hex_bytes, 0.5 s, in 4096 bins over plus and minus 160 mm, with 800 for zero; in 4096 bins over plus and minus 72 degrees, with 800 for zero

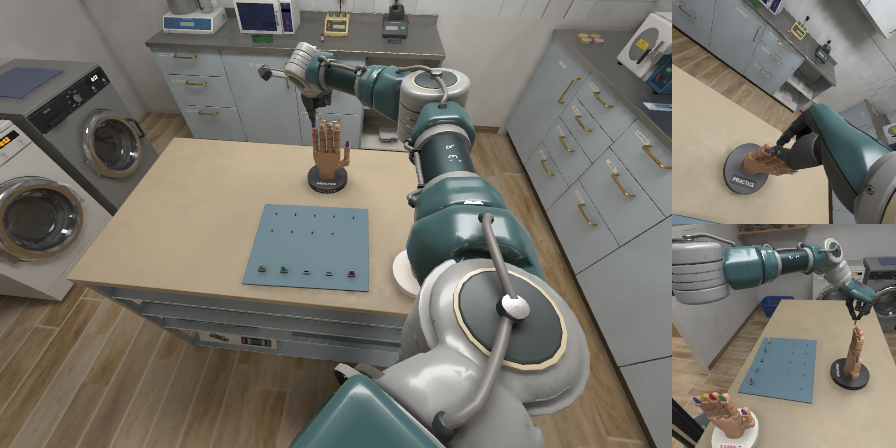R -68 453 742, 1 100 6, 13 -6 99, 0, tips 15 39 124, 17 52 125, 7 45 63, -10 43 56, -22 42 51. Base. Camera 717, 0 80 60, 100 0 0

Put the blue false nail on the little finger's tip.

80680D84F7C17F4831FFF800800800800800800800800800800800800800800800800800800
